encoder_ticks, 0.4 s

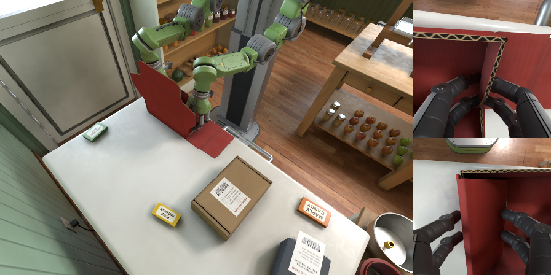R joints -8 -2 72 33 55 -126 -34, 547 -88 938, 1 19 -98, 4 98 19, 58, tips 19 -37 147, 18 37 147, -18 38 147, -18 -37 146. L joints -12 -10 70 43 34 -112 -42, 559 108 913, 20 0 -98, 1 100 0, 0, tips 18 5 145, 18 -7 146, -18 -5 143, -18 6 144. Torso joints 757. Base. Camera 1011 468 1623, -49 -32 -81, -61 79 5
1962,2025,2868,2421,2678,620,1663,58,19,-37,147,18,37,147,-18,38,147,-18,-37,146,1914,1936,2843,2538,2439,769,1568,0,18,5,145,18,-7,146,-18,-5,143,-18,6,144,757,0,0,2048

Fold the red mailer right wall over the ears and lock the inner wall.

1960,2035,2859,2413,2669,618,1664,53,19,-32,147,18,36,147,-18,37,147,-18,-32,147,1914,1949,2825,2523,2439,778,1563,0,19,-26,123,18,37,110,-18,35,111,-18,-37,111,757,0,0,2048
